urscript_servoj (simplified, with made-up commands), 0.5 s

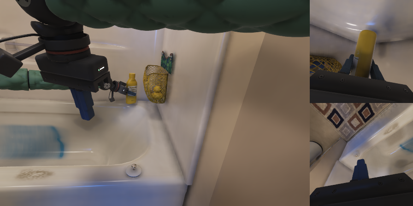R joints 90 29 -92 134 -106 87 -94, 524 42 264, 23 9 -97, -34 94 0, 0. L joints 52 46 -56 69 53 -20 13, 1073 461 95, 89 -19 -42, 21 98 -1, 43. Torso joints 410. Camera 374 -236 410, 76 54 -36, 61 -79 10
right: servoj([1.5740, 0.5007, -1.6023, 2.3381, -1.8458, 1.5260, -1.6377])
right: rq_move(255)
left: servoj([0.9015, 0.7980, -0.9740, 1.2038, 0.9206, -0.3418, 0.2299])
left: rq_move(155)
set_torso([0.410])

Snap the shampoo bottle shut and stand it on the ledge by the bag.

right: servoj([1.5725, 0.5016, -1.6029, 2.3379, -1.8471, 1.5244, -1.6389])
right: rq_move(254)
left: servoj([0.9720, 0.7562, -1.0542, 1.0992, 1.0732, -0.2999, 0.0931])
left: rq_move(164)
